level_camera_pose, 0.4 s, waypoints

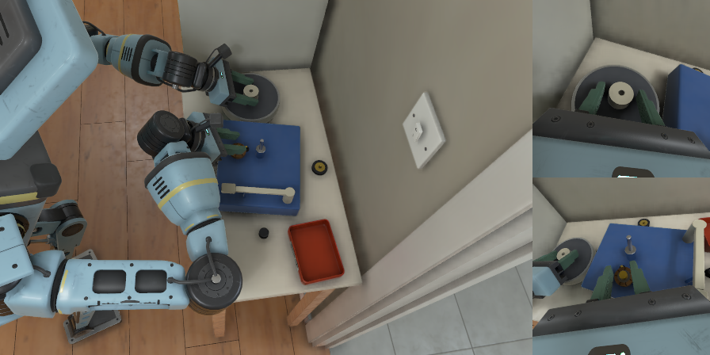R 11 881 527, 72 62 31, 40 -1 -92, 30. L 42 937 717, 82 55 17, 20 0 -98, 56. Base. Camera 984, 8 89 45, 100 -9 0
R503720382572562531540499408030 L511734429582555517520500402056 B500500500

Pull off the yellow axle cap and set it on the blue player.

R503724382572561532541499409030 L511730428583555511512500401057
